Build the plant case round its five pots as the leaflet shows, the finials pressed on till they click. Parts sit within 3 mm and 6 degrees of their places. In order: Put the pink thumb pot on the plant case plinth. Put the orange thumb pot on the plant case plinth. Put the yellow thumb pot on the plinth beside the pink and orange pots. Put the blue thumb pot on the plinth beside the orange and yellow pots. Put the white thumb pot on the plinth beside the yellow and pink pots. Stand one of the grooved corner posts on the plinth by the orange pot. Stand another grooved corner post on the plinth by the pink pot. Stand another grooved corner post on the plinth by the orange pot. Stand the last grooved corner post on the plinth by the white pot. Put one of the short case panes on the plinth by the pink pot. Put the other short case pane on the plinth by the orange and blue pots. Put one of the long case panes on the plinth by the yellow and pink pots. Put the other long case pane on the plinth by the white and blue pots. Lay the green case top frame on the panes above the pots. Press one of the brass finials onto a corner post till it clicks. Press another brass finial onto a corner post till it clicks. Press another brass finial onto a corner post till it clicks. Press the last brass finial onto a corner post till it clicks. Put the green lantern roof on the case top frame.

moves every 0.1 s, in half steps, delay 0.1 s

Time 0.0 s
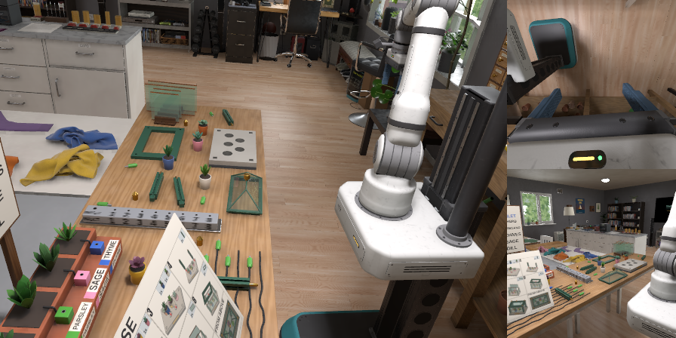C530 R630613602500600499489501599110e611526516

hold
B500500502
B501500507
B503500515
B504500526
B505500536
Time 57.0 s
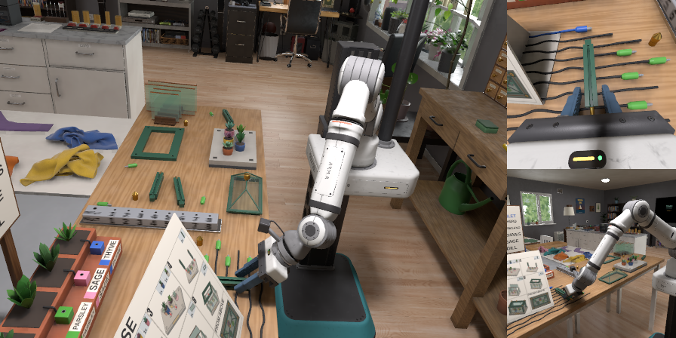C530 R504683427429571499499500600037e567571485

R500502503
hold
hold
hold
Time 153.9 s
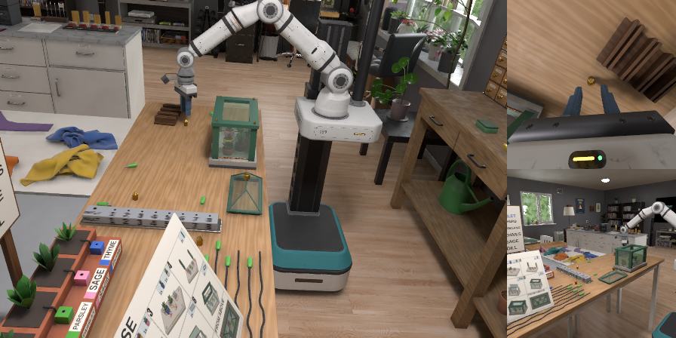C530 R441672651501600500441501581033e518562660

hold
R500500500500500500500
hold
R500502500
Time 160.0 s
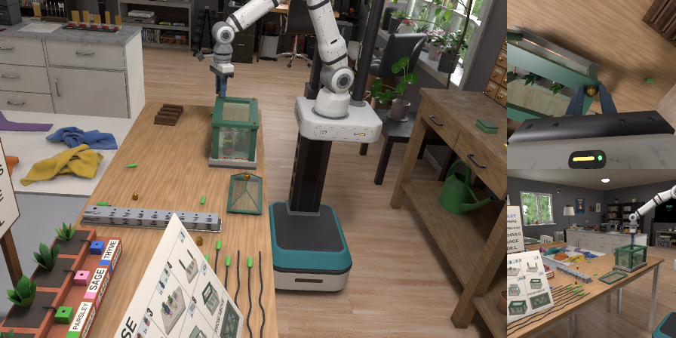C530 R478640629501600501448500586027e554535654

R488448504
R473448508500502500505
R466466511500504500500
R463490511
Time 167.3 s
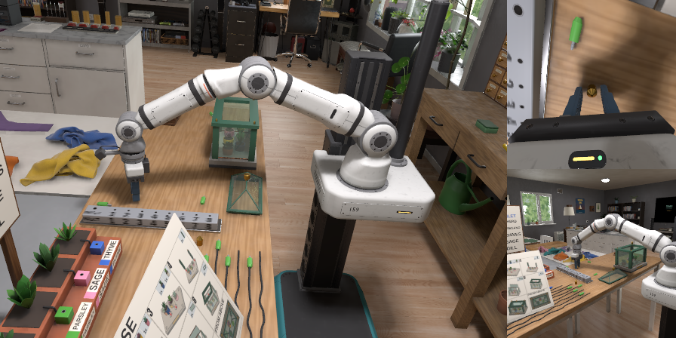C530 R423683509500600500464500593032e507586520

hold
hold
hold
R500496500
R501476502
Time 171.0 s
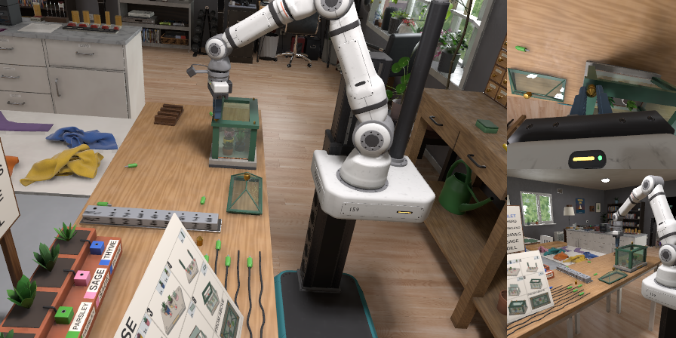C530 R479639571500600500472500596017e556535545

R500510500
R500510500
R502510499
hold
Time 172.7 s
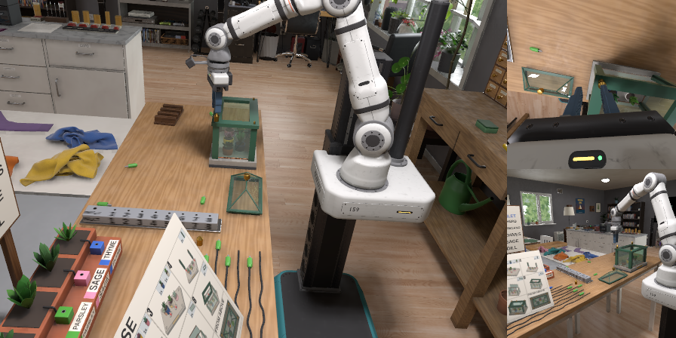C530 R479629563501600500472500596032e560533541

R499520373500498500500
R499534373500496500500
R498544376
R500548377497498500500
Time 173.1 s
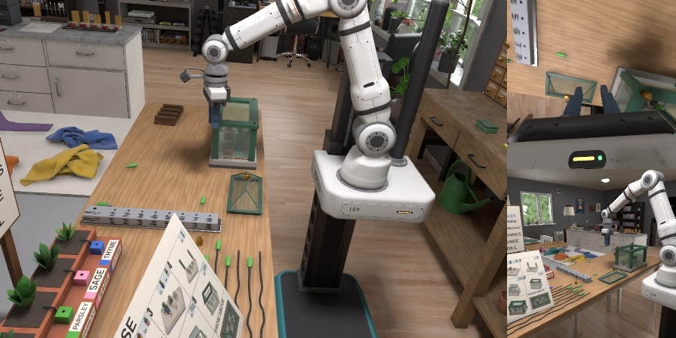C530 R479633540501600501470499595032e561532533

R500550377497498500500
R500550377498496501500
R498552376
R498552376498498501500
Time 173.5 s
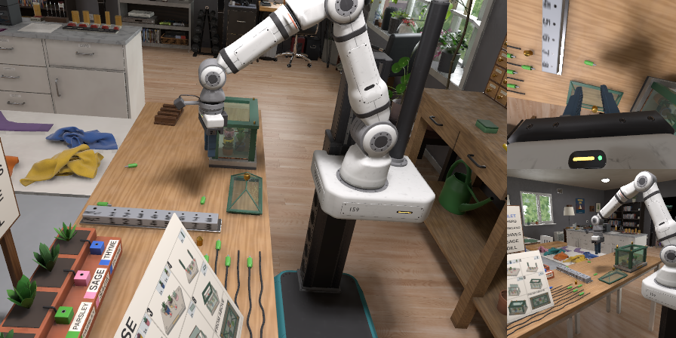C530 R479644510500600501468499595032e556534524

R500550377498496501500
R500550377
R500552377497498500500
R498552378497498500500
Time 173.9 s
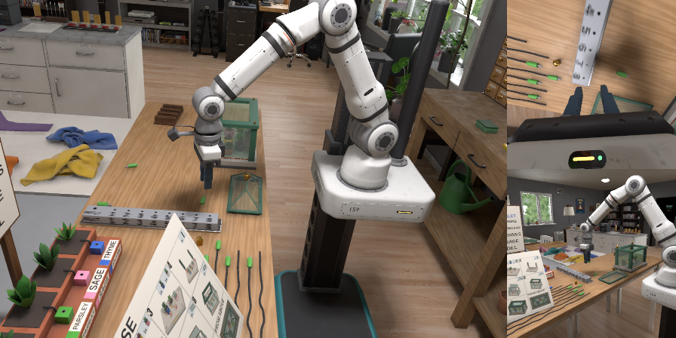C530 R479653488500600501466499594032e549539512

R498554391
R499556410498498501500
R499558443
R498552474498498501500
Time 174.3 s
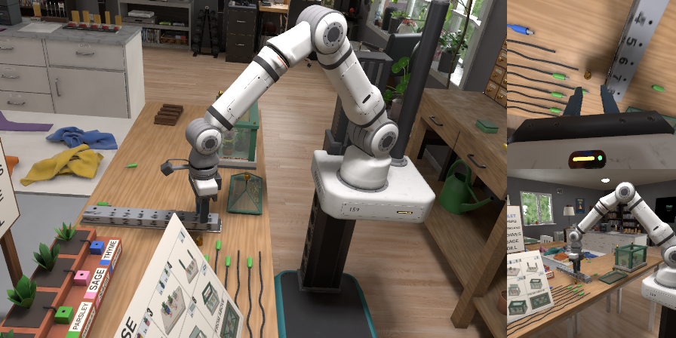C530 R479665465500600501465500594032e542548499

R498532494
hold
hold
hold
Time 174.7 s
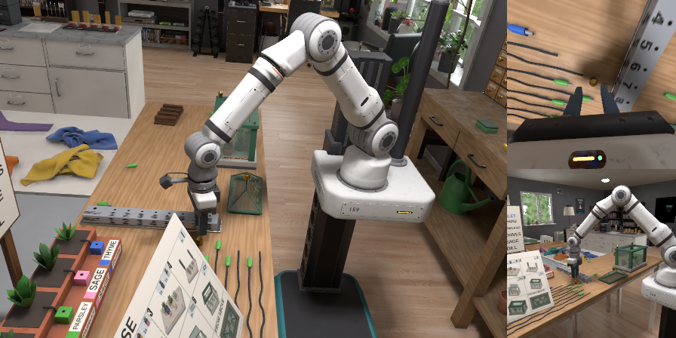C530 R478672462500600500464500593032e539552496

R501518504
R500536507
R499550506
R497550502
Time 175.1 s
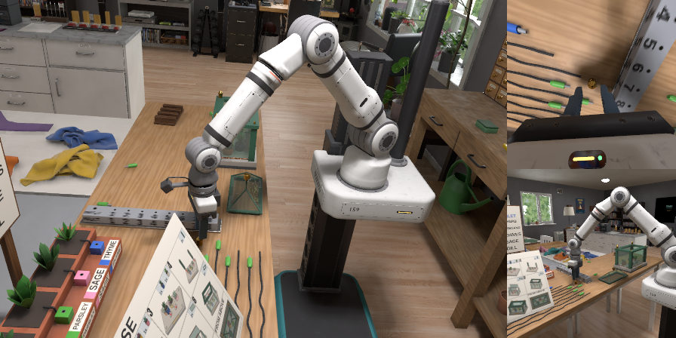C530 R478677462500600500464500593032e537553496

R498536501
R500516500500500500476
hold
hold
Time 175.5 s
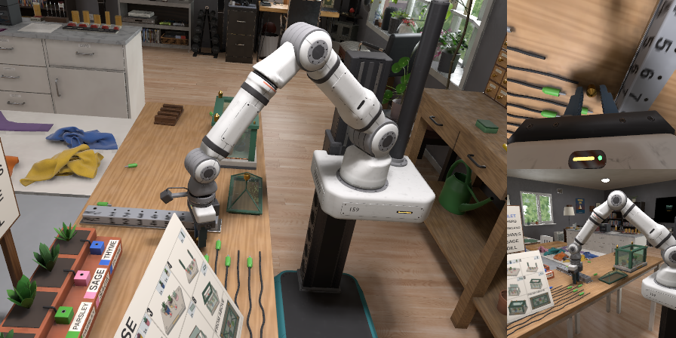C530 R478683463500600500464500593029e534557494

hold
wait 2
R500496500
R500478500
R502454506
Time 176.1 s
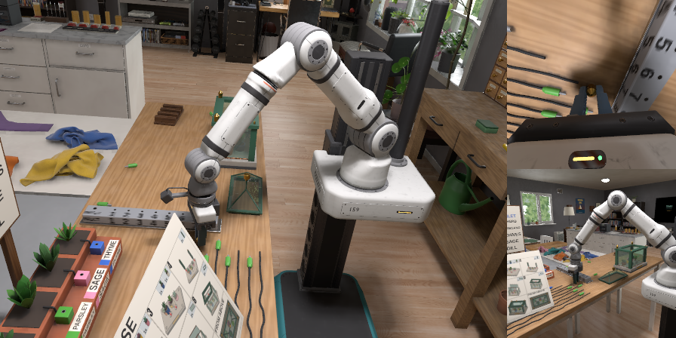C530 R478683463500600500464500593017e534557494

R507432525
R514424548
R523428576499502498500
R531438597
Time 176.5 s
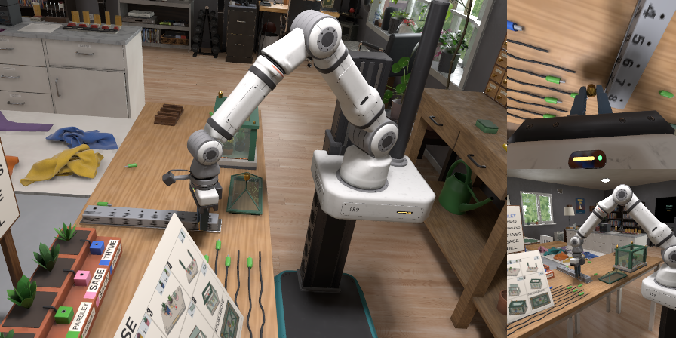C530 R480671468500600500464500593017e540549500

R532446609502504499500
R534446610
R532446609502502499500
R534446610502502499500
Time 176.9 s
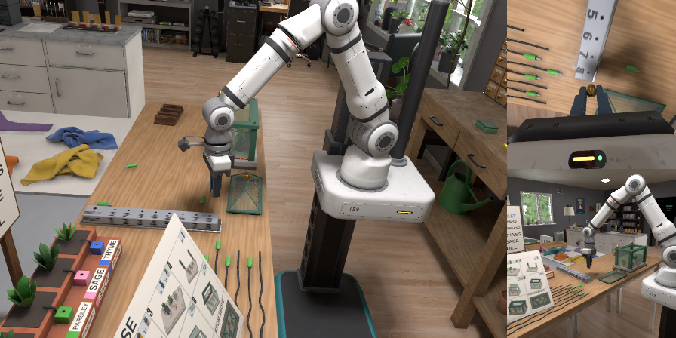C530 R486658489500600499466501594017e551538513

R534446610
R534446610502502499500
R534446610502504499500
R534446610
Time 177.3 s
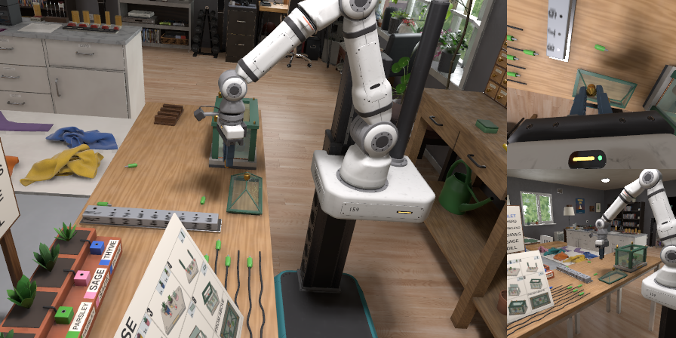C530 R493647512500600499468501595017e565530524

R534446610502502499500
R534448610502502499500
R532450611503502500500
R532456614503502500500
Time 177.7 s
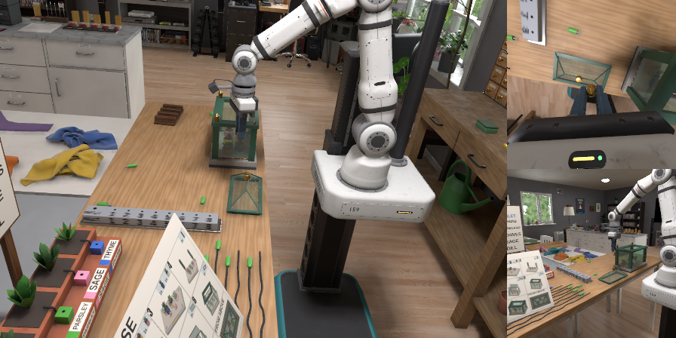C530 R500636535501600499470502595017e578526531

R534468617502504499500
R534484617
R530502605502502499500
R526516583
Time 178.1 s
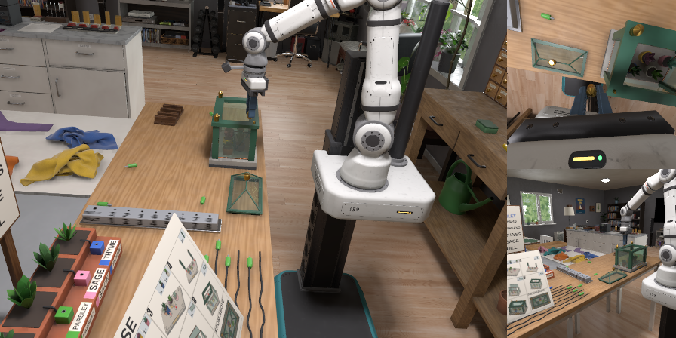C530 R507629556500600498472502596017e585525535

R516532551
R507540525
R500530507
R500510503
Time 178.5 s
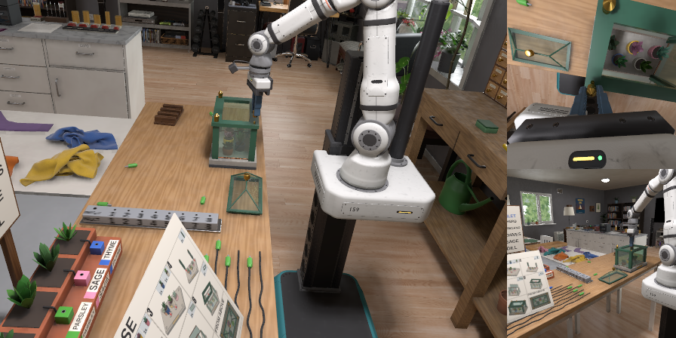C530 R511635571501600499472501596017e582526538

R500500500
hold
hold
R500502500
R500504500
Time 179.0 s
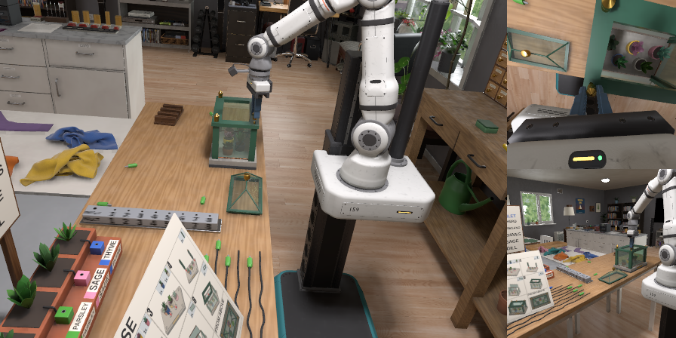C530 R511636571501600499472501596017e581526539

R500506500
R500508500
R500510500
R500508500
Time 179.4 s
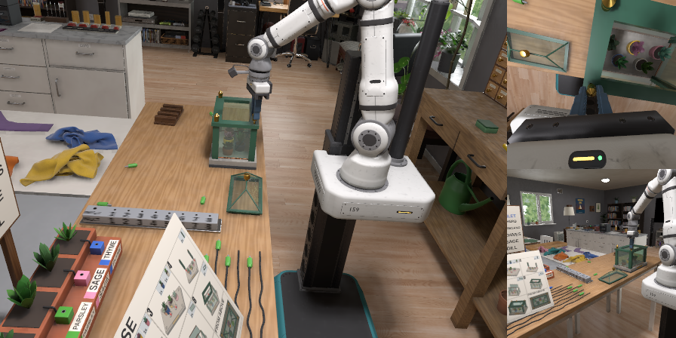C530 R511637571501600499472501596017e580526539

R500508500
R500508500
R500508500
R500508500
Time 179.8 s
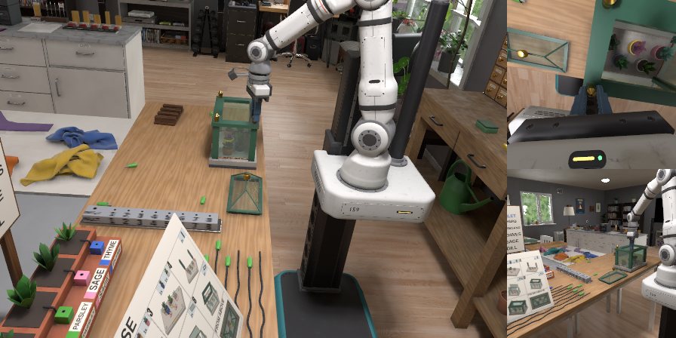C530 R511639571501600499472501596017e579527540

R502510499
R502510499
hold
R500510500
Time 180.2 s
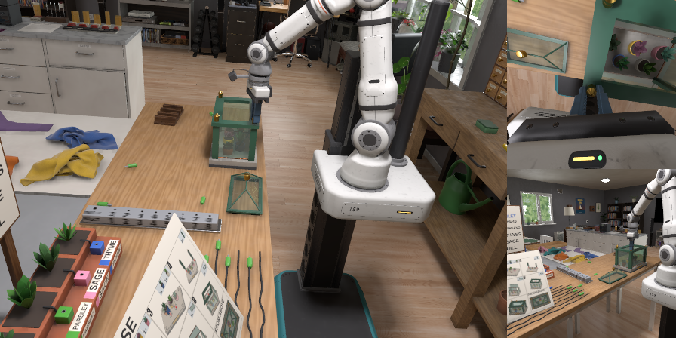C530 R511640571500600499472501596017e579527540

hold
hold
R500506500
R500502500500500500510
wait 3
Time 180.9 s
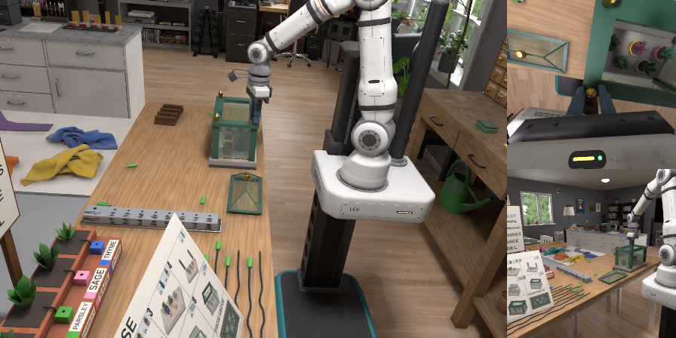C530 R511641572500600499472501596027e579527540

R500494497
R500474497
R501452494500500500505
R501444474498498501500
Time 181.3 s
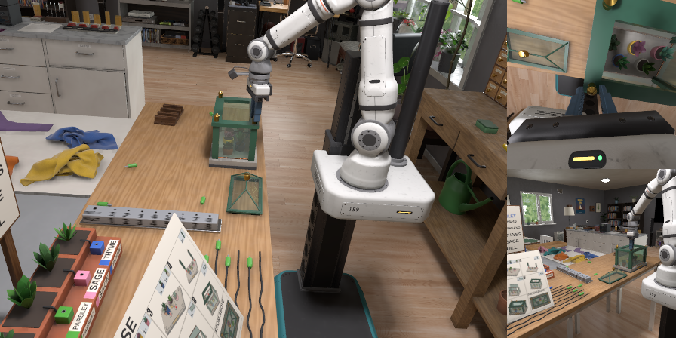C530 R511639571500600499472501596027e580526539

R500452444500494503500
R501470409499490506500
R502488383498488507500
R502500370496488508500
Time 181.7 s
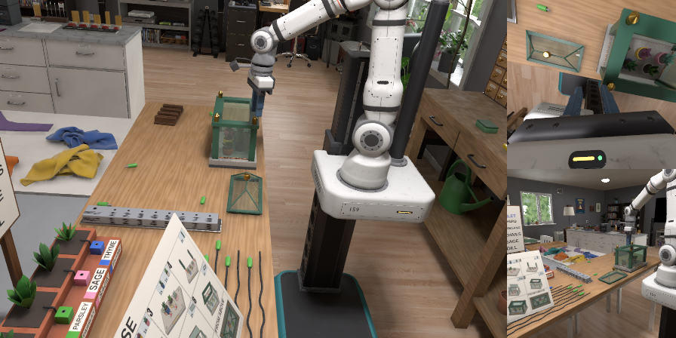C530 R511629557497600499467500594032e589525534

R501504366496486508500
R503506365495486506500
R503508365493486508500
R501512366493486508500
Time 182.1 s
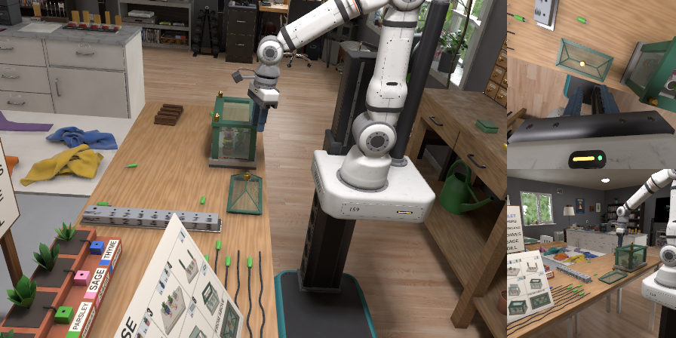C530 R512629529493600497458500591032e596524530

R501516366493486508500
R501520366493486508500
R503522365493486508500
R503524365493486508500
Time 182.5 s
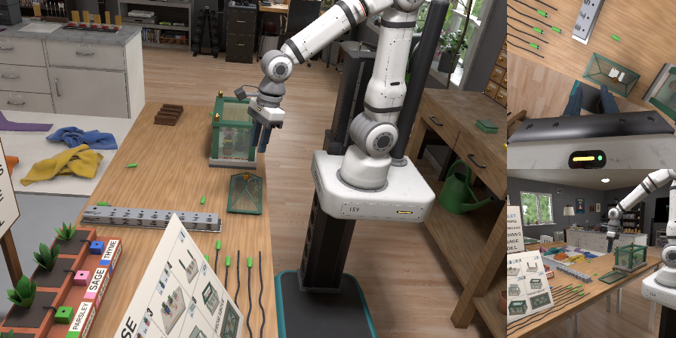C530 R513633501488599493449500586032e595524529

R501524366493486508500
R501524366493486508500
R503524365492486506500
R503526365492486506500
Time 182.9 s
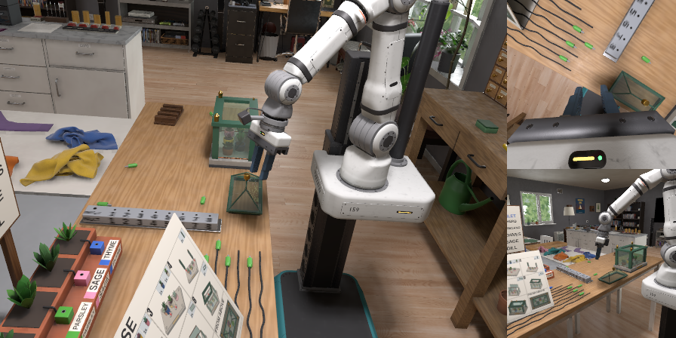C530 R513637477484598489442500581032e587525523

R503526365492486506500
R503526365492486506500
R503524365492486506500
R501524366492486506500
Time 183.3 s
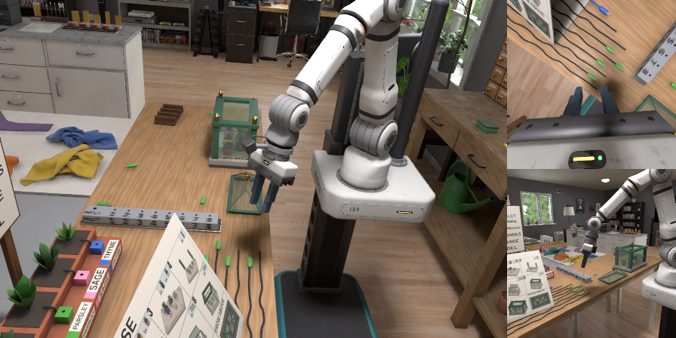C530 R514643445480596482433500574032e578529510

R504526366492486506500
R504526366492486506500
R503526365492486506500
R503524365492486506500
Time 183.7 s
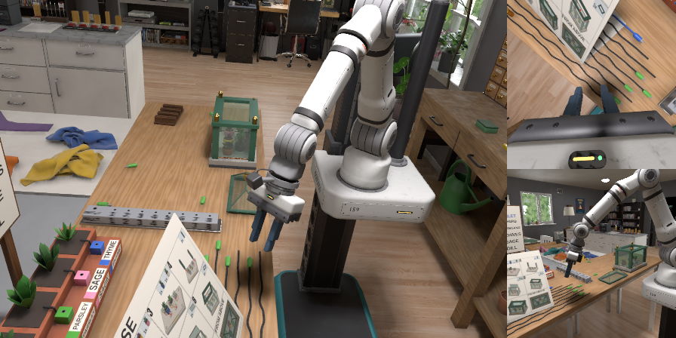C530 R515648418478595476426500567032e572535494

R503524365492486506500
R501526366492486506500
R501526366492486506500
R504526366492486506500
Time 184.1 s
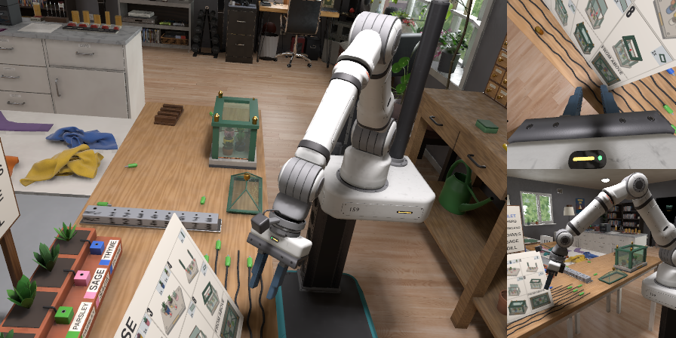C530 R516653389477593470420500560032e567546477

R504526366491484504500
R502526368491484504500
R501526366491486504500
R503524365491486504500
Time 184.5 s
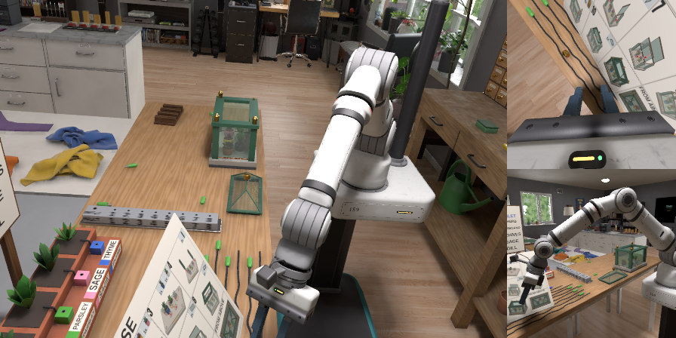C530 R517658365478590463414500552032e565561460

R503526369491486504500
R502532383492488503500
R500538402492490503500
R500544437
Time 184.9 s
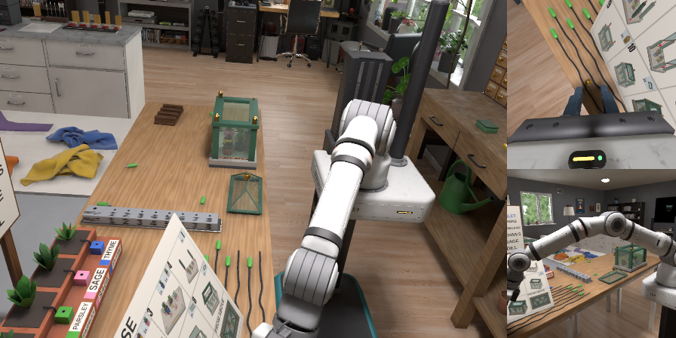C530 R518664336480588457410500543032e563584445

R498548471497496502500
R497530492
R499512498
hold
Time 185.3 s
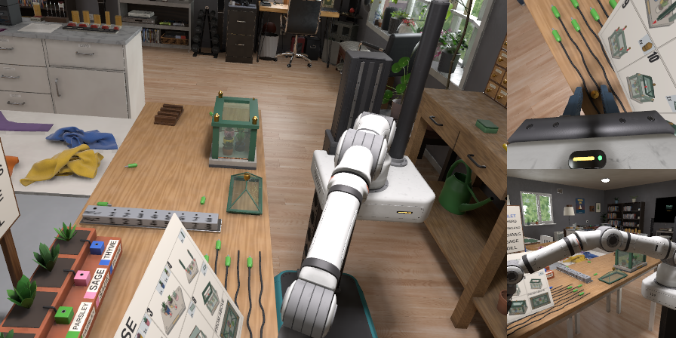C530 R518671329480587455409500540032e563598440

hold
R496518505
R493538510
R494552509
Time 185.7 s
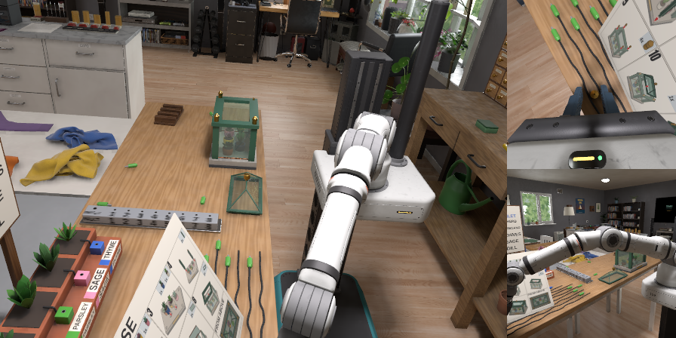C530 R517674330480587454409500540032e563598440

R498552504
R500536500
R500518500500500500476
hold
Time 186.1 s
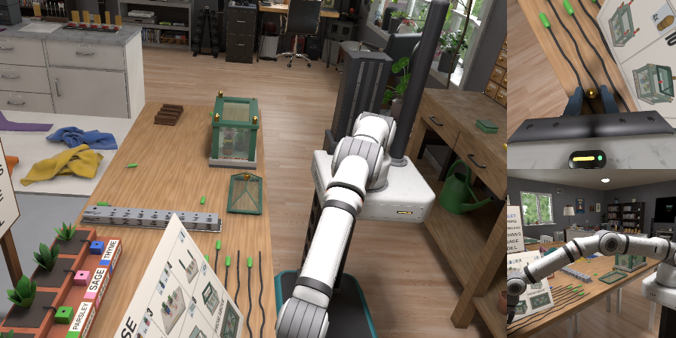C530 R517683331480587454409500540032e562602439

hold
hold
hold
hold
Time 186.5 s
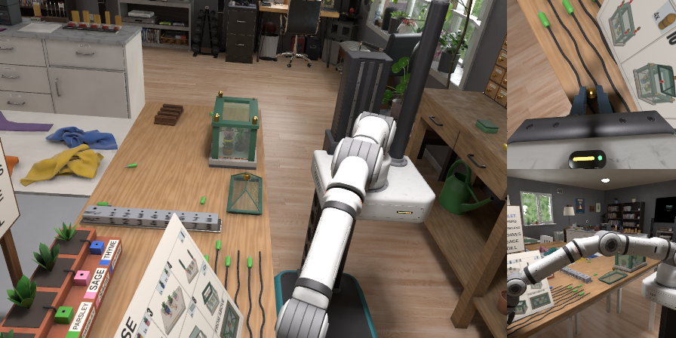C530 R517684331480587454409500540017e562603439

R500494500
R500474503
R500450507500502500500
R497436530500510500500
R498438557500518500500
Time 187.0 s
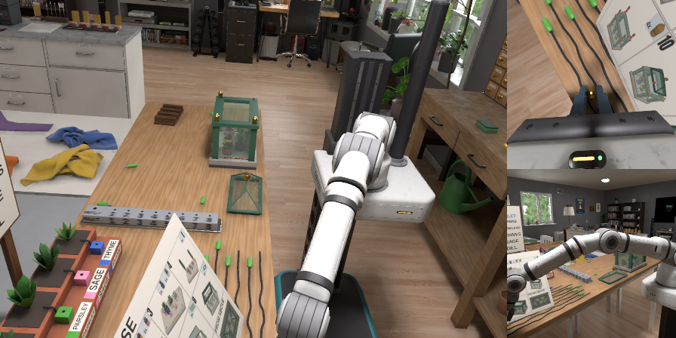C530 R517680331480587454409500541017e562599440

R495448592500528500500
R492462619500536500500
R491470630502540499500
R492472632502542499500
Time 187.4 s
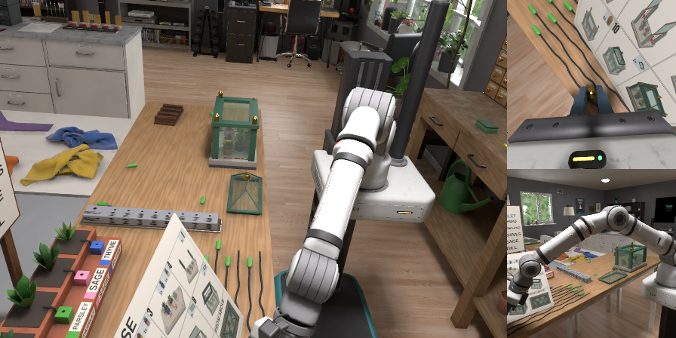C530 R516668349471586458418500558017e565575450

R493472633502542499500
R493472636502542499500
R492472634502542499500
R492472634502542499500
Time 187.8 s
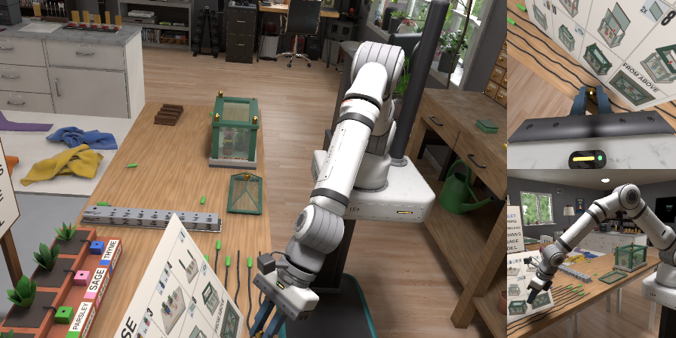C530 R514662377461586469439501579017e568556464

R492472634502542499500
R492472634503542500500
R492472634503542500500
R492472634502542499500
